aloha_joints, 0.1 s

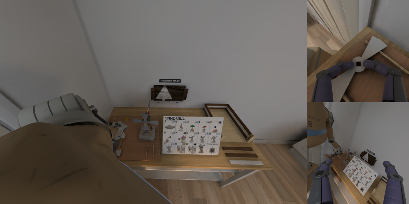R joints 41 56 -15 84 -84 53 104, 383 -260 546, 5 100 -7, 95 -3 30, 126, tips 0 -74 146, 0 74 147. L joints 0 23 25 40 -8 -85 -114, 36 535 19, -64 -2 -77, -3 100 0, 20, tips 0 21 130, 0 -16 130. Torso joints 697. Base. Head 48 41. Camera 70 62 815, 50 56 -66, 74 -67 0
[-0.001, 0.394, 0.438, 0.695, -0.139, -1.486, -1.993, 0.16, 0.000, 0.021, 0.130, 0.000, -0.016, 0.130, 0.722, 0.983, -0.261, 1.467, -1.457, 0.918, 1.812, 1.00, 0.000, -0.074, 0.146, 0.000, 0.074, 0.147, 0.697, 0.000, 0.000, 0.000, 0.837, 0.715]

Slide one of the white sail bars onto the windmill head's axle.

[-0.004, 0.393, 0.440, 0.705, -0.140, -1.492, -1.992, 0.04, 0.000, 0.017, 0.128, 0.000, -0.010, 0.128, 0.722, 0.983, -0.260, 1.467, -1.457, 0.917, 1.812, 1.00, 0.000, -0.074, 0.146, 0.000, 0.074, 0.147, 0.697, 0.000, 0.000, 0.000, 0.836, 0.715]
